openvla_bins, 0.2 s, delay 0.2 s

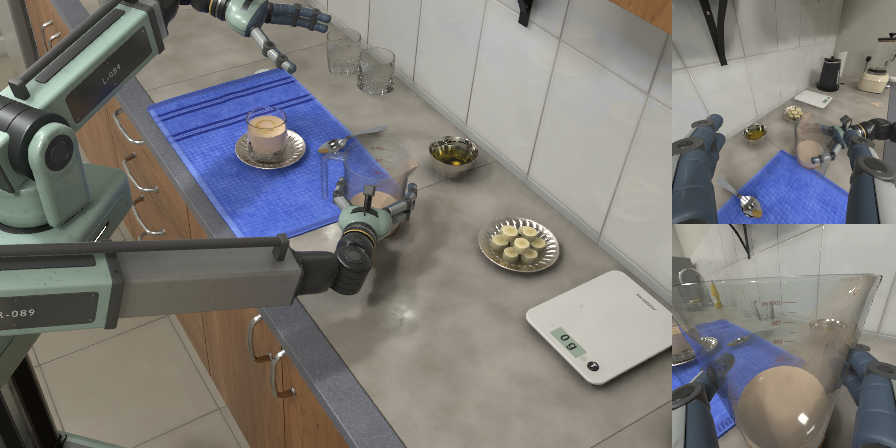R 75 -63 1404, 23 -56 80, 97 17 -16, 106, tips 0 -64 146, 12 61 147, -12 58 147. L -54 -318 1359, 89 45 -4, -37 67 -64, 126, tips 0 75 145, 12 -74 147, -12 -74 147. Camera 1864, 2 -75 -67

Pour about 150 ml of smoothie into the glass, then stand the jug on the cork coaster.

129 124 124 128 128 128 185 128 128 128 128 128 128 128 128 128 128 128 128 128 128 128 255 128 128 128 128 128 128 128 128 128
